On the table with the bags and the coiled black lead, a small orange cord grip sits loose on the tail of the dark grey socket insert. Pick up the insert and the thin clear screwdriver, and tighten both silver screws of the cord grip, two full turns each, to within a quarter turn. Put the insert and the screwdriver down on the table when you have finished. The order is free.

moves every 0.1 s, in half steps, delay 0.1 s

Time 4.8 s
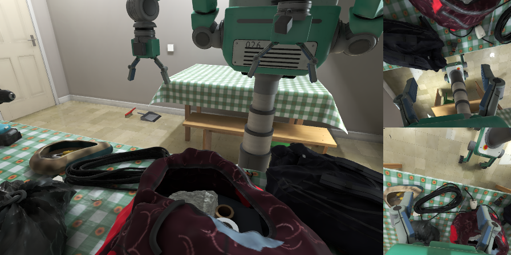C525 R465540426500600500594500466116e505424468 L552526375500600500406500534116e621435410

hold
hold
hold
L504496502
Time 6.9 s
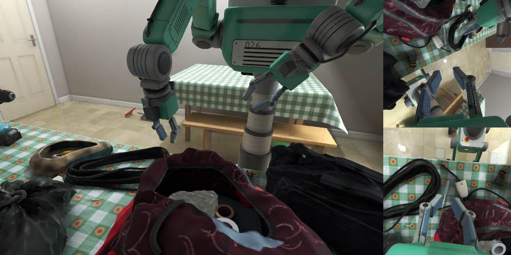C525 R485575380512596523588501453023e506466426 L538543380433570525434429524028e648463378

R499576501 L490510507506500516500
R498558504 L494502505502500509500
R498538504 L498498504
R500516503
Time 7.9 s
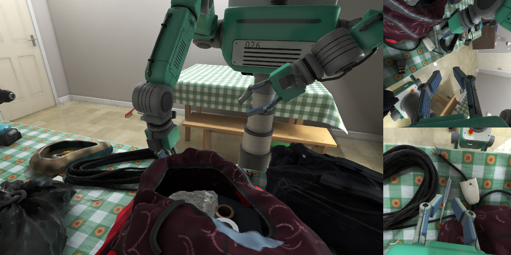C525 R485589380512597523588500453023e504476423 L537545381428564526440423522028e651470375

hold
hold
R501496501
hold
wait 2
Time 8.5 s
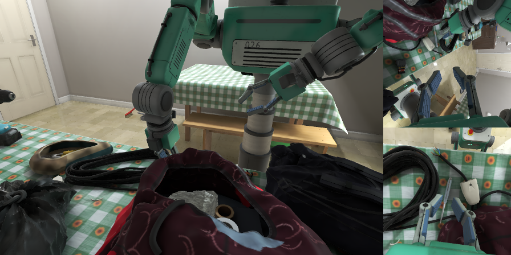C525 R485589380512597523588500453023e504475423 L537545381428564526440423522028e651470375

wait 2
R500510500
R497524497
R496536498501500499500
R496540498
R500536500
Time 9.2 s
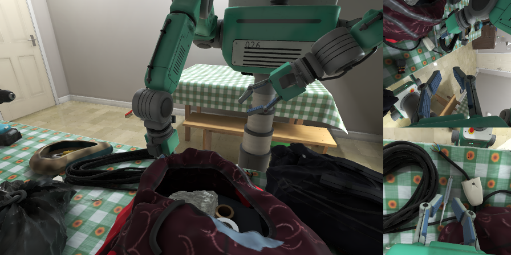C525 R484594379512596523588500453023e502482421 L537545381428564526440423522028e651470375

R501526501
R501514501
R500508503
hold
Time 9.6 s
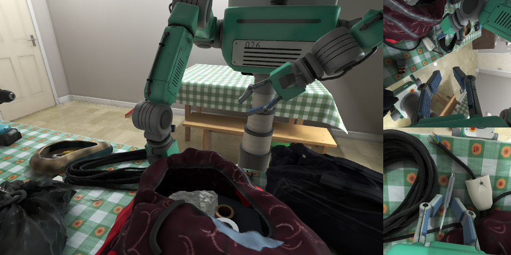C525 R484600379512596523588500453023e502485420 L537545381428564526440423522028e651470375

hold
R500498503500502500492
hold
R500498503500500500493
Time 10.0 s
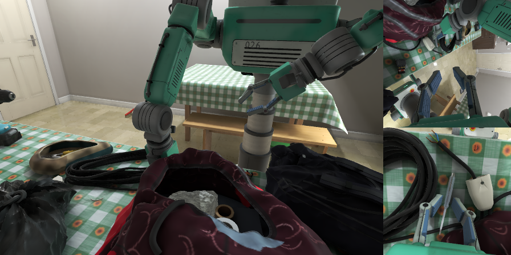C525 R484600379513596523588500452023e502485420 L537545381428564526440423522028e651470375

hold
hold
hold
R501496501500500500492
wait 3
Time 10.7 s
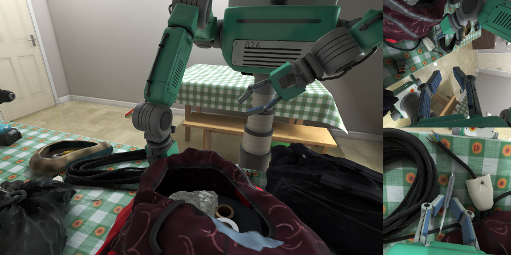C525 R484600379512596523588500453016e502485420 L537545381428564526440423522028e651470375

hold
hold
hold
R500498503500500500496
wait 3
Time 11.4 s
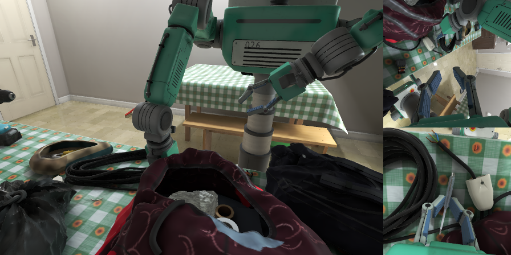C525 R484600379512596523588500453012e502485420 L537545381428564526440423522028e651470375

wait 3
R500484503
R500466503
R503442503499502499500
R504428504500504497500
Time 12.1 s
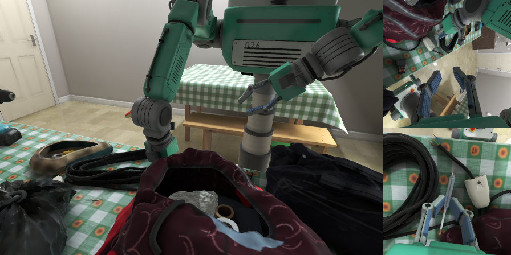C525 R484594379513596523588500452012e502480421 L537545381428564526440423522028e651470375

R508430506503510495500
R514442506505518490500
R519458510506526486500
R523466511507532483500e483490508
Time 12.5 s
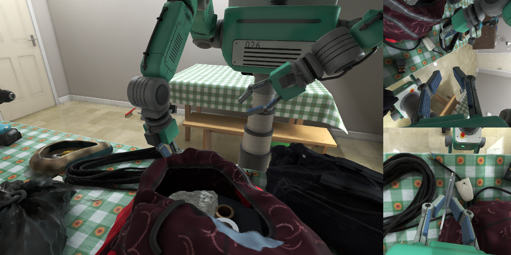C525 R487582380521595523581496442012e501472424 L537545381428564526440423522028e651470375

R526472514507534481500e481494506
R526472511507534481500
R525472513507534481500
R526472511505534482500
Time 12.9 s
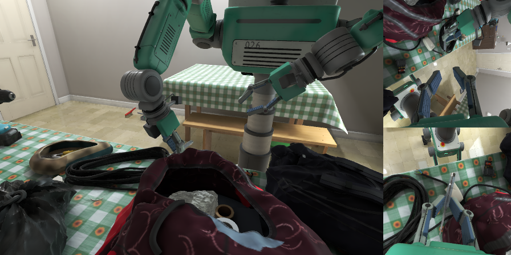C525 R492577382539590521564490424012e497468427 L537545381428564526440423522028e651470375

R525470513505534482500
R525472513508534482500
R525470510508534482500
R525472510508534482500
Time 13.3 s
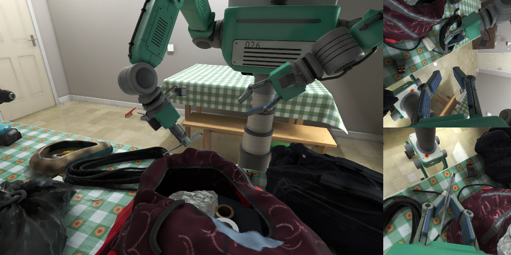C525 R498571384556582512539487409011e493464430 L537545381428564526440423522028e651470375

R525470510505534482500
R525472513505534482500
R525472513505534482500
R525470510507534481500
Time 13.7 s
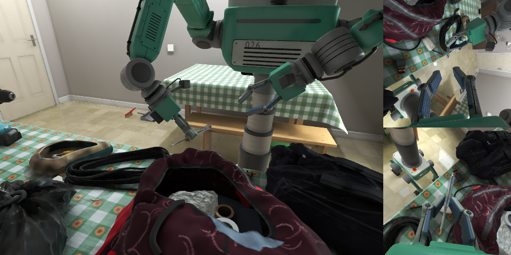C525 R502567386566575502517488402011e488459435 L537545381428564526440423522028e651470375

R525470510508534482500
R525470510508534482500
R526472511505534482500e483484520
R523472511505534482500
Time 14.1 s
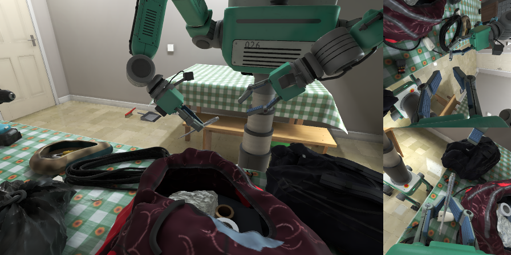C525 R507561388574566488490493401011e483454440 L537545381428564526440423522028e651470375

R523472511507532483500
R522472510507530483500
R518478508505524488500
R512486505503516492500
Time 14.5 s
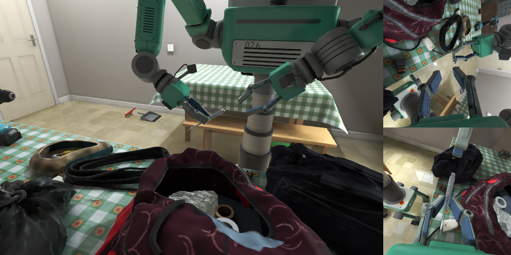C525 R512556390577558474469499405011e479450445 L537544381428564526440423522028e651470375

R505492503502508496500
hold
hold
hold
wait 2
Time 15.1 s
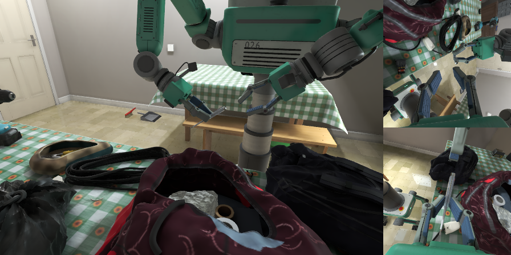C525 R512556390577557472466501406011e479450446 L537545381428564526440423522028e651470375

R504496502
R506496500
hold
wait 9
L481496509
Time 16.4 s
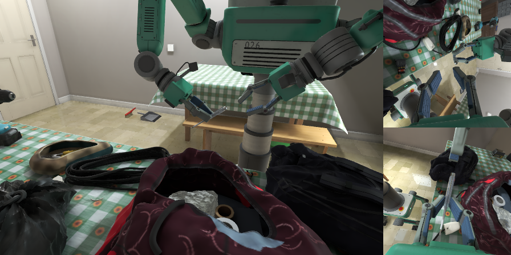C525 R513556390577557472466501406011e479450446 L537545381428564526440423522028e651470375

L458498516501500501500
L439510525501500504500
L436520525
L443526524
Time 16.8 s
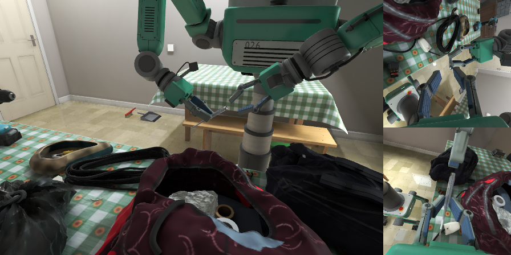C525 R513556390577557472466501406011e479450446 L526547385427563527441422522028e641472375

L459524518
L474520513
L485512508
L496504504
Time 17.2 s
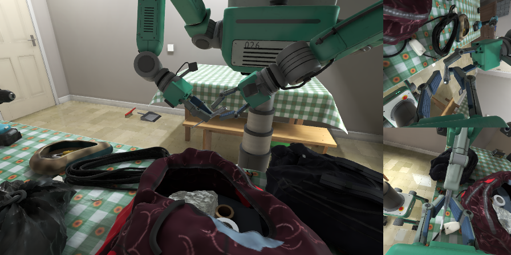C525 R512556390577557472466501406011e479450446 L519552387427563527441422522028e633476375

hold
hold
L504496502500500500472
hold
hold
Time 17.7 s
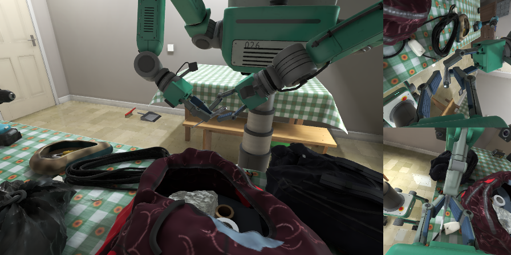C525 R512556390577557472466501406011e479450446 L519552387427563527441422522028e633476375

hold
hold
hold
L501496501
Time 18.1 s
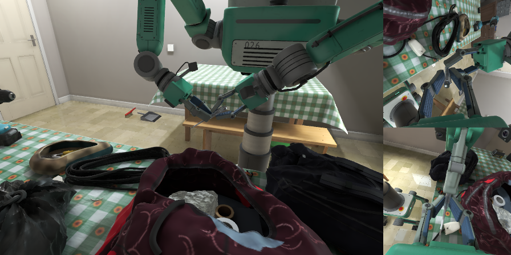C525 R512555390577557472466501406011e479450446 L519552387427563527441422522011e633476375

hold
hold
hold
R503498500500500500518
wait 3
R503496503
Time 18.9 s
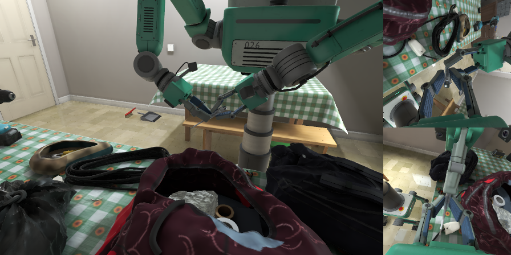C525 R512556390577557472466501406019e479450446 L519552387427563527441422522011e633476375

hold
hold
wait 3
R496492504
R490486507
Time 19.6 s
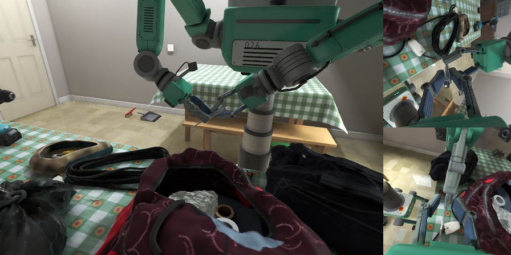C525 R512555390577557472466501406030e479450446 L519552387427563527441422521011e633476375

R491488505e464506519
Re432518532
Re419530538
Re426534537
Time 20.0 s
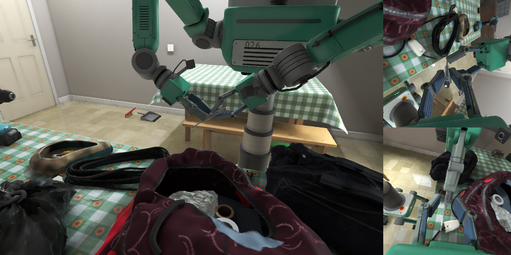C525 R511554390577557472466501406030e467452453 L519552387427563527441422521011e633476375

Re432538535
Re437540532
Re443542529
Re449544527
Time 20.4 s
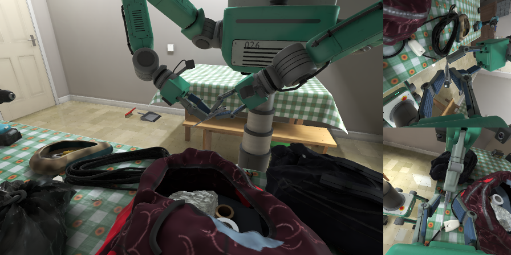C525 R510554390577557472466501406030e454459460 L519552388427563527441422522011e633476375

Re455544524
Re459544523
Re462546521
Re465546521
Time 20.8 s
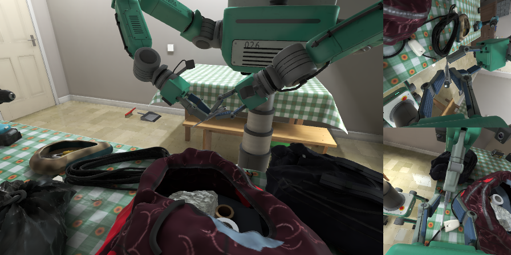C525 R510554390577557472466501406030e445468466 L519552388427563527441422521011e633476375

Re469546520
Re471548518
Re474548516
Re475548517 L503496500
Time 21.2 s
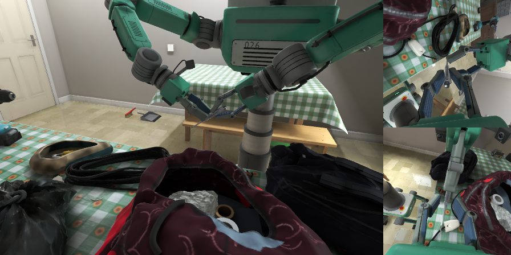C525 R510554390577557472466501406030e438477471 L519552387427563527441422521011e633476375

Re478552514
Re479552516
R500494503500502500516e482544516 L507494499499500499500
R493490507500506500500e486524520 L520490493496500493500
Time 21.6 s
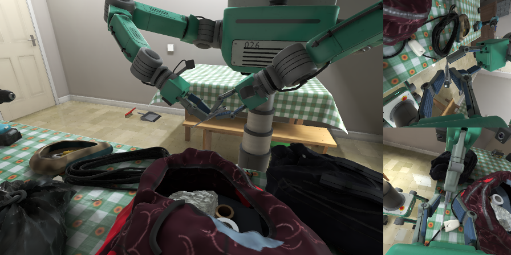C525 R510554390577557472465501406030e434486474 L519552387427563527441422522011e633475375

R493488507499514501500 L535484482495500486500
R507498505499526501500 L554476470491500475500
R523508498500534500500 L569470460489500470500e508428533
R533514495500538500500 L576468456488500465500e506428537
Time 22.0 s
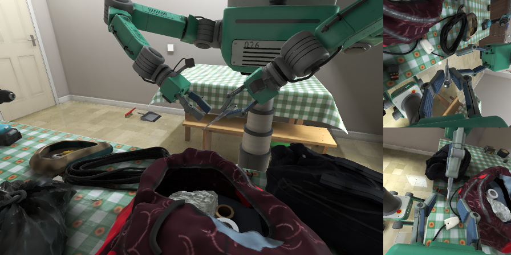C525 R511555391570557457448501415046e433484478 L531547380440577522428436526011e635463380

R534516493500540500500 L579468453486500464500
R534516493500540500500 L579466450486500464500
R530518495500540500500 L579466453486500464500
R532518493499540501500 L579468453486500464500
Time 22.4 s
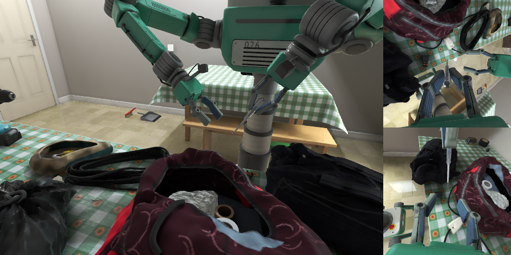C525 R517558389558557441428501430046e439476470 L545542372458589515416455530011e637449389

R532518493499540501500 L579468453486500464500
R530516495501542501500 L579466453486500464500
R530516495501542501500e561488424 L579466453486500464500
R532516493500540500500e561500424 L576466456486500464500
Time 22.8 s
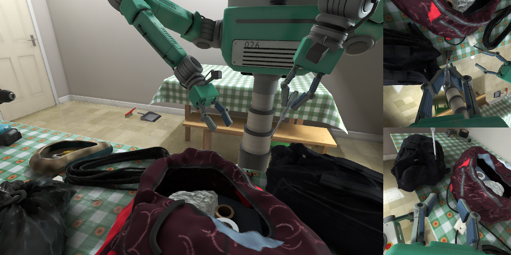C525 R524563388535558426410501457046e450472456 L563535361485599506407484533011e636441397

R533518495499540501500 L569470460488500468500
R531518496499540501500 L550478472490500477500
R531518496500540500500 L532486482494500484500
R530518495500540500500 L517492492
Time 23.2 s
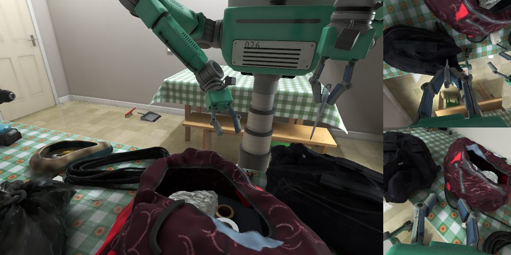C525 R530567387516558420402501481046e463475441 L571531355499600500406499534011e633438401

R530516495499542501500
R531516496499542501500
R531518496500540500500e578538446
R531518496500540500500e573538453
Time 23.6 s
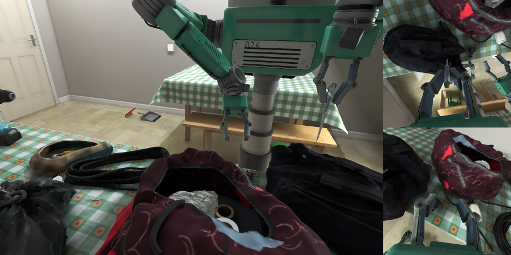C525 R535571386492558419401501510046e478483429 L572531355500600500406500534011e633438401

R531518496500540500500
R530518497500540500500
R530518497499540501500
R528522499500538503500
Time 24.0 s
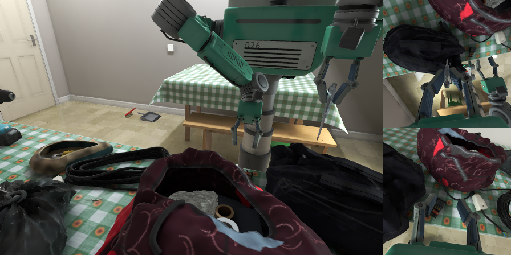C525 R542576385469558424408501538046e492493421 L572531355500600500406500534011e633438401

R526530499500532500500
R516544499500522500500
R507554502500512500500
R503548503
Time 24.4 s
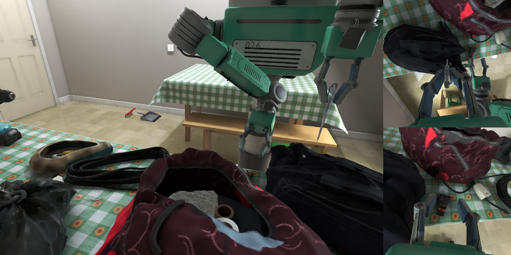C525 R545585384456558431416500554046e501504418 L572531355500600500406500534011e633438401

R501532501
R499514501
hold
hold
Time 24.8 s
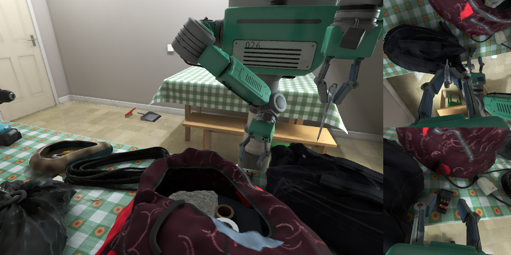C525 R546589384456558431416500554046e502507418 L572531355500600500406500534011e633438401

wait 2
L497496503
R497496503 L496496504
hold
L498498504
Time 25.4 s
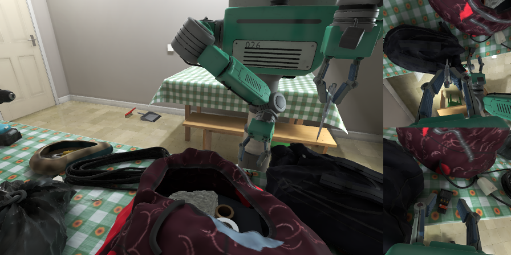C525 R545589384456558431416500554046e502507418 L572531355500600500406500534011e633438401

hold
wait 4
R499510501500502500500
R499524499
R499536499500502500500
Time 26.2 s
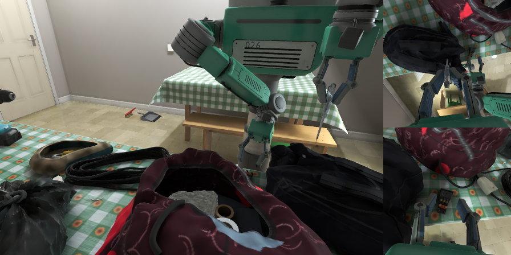C525 R545593384455558432416500555046e502509418 L572531355500600500406500534011e633438401

R499536499
R500528500e513516499
R501518501e510508499
R500508503e503506500
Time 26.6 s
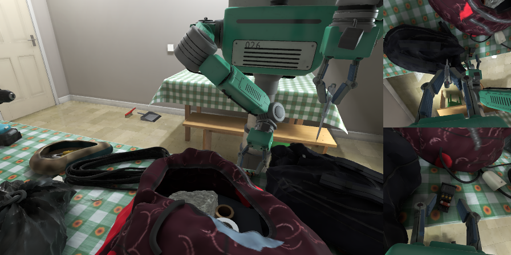C525 R545598383455558432416500555046e505513418 L572531355500600500406500534011e633438401

R500502503500502500500
R499496501
hold
R499496501499500499484
